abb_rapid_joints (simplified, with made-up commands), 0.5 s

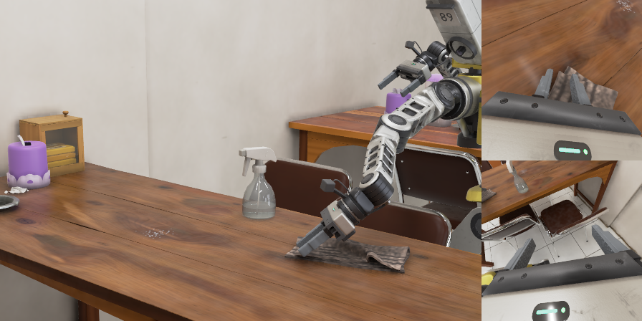R joints 77 42 -46 139 -97 70 23, 330 -7 284, 34 76 -55, 93 -34 10, 110. L joints -37 80 -119 25 -55 -69 86, -7 872 30, 55 53 -65, 69 -72 0, 34. Torso joints 306. Camera -1032 2164 583, 67 -71 -21, -73 -69 0
T_ROB_R: MoveAbsJ [76.9,42.3,-46.5,138.7,-97.1,70.2,22.7], v10, fine, tool0;
T_ROB_R: g_MoveTo 110.0;
T_ROB_L: MoveAbsJ [-37.3,80.3,-119.4,25.3,-55.5,-68.9,85.9], v10, fine, tool0;
T_ROB_L: g_MoveTo 34.2;
Set_torso [305.6];

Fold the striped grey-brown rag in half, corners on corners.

T_ROB_R: MoveAbsJ [76.9,42.2,-46.5,138.7,-97.2,70.2,22.8], v10, fine, tool0;
T_ROB_L: MoveAbsJ [-38.1,78.0,-119.2,21.4,-54.8,-67.3,87.0], v40, fine, tool0;
